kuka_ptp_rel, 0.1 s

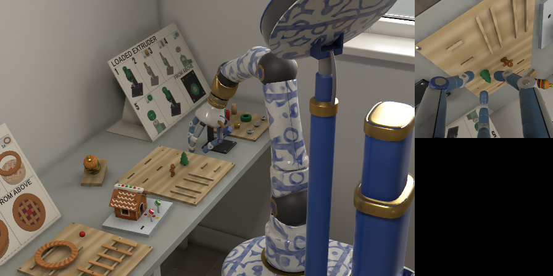R joints 46 13 5 106 27 56 -87, 459 -215 73, 35 22 -91, 77 48 42, 42, tips 0 -29 147, 25 15 146, -25 15 147. Torso joints 307. Base. Camera -475 1357 1085, 44 -76 -48, -88 -48 -4

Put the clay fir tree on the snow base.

PTP_REL {A1 -0.72, A2 1.11, A3 0.20, A4 -1.14, A5 -0.22, A6 -0.37, A7 0.91}
